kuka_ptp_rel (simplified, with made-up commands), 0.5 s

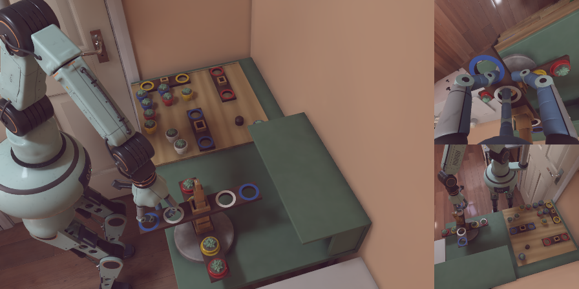R joints 42 18 114 10 37 -91, 344 -302 170, 10 -5 -99, 74 67 4, 24, tips 0 -21 145, 15 9 144, -19 10 145. Torso joints 292. Base. Camera 473 -900 1130, 4 65 -76, 99 -11 -4

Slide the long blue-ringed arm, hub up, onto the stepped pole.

PTP_REL {A1 -0.21, A2 0.77, A3 0.00, A4 0.12, A5 -0.78, A6 0.02}
GRIP(8.8)
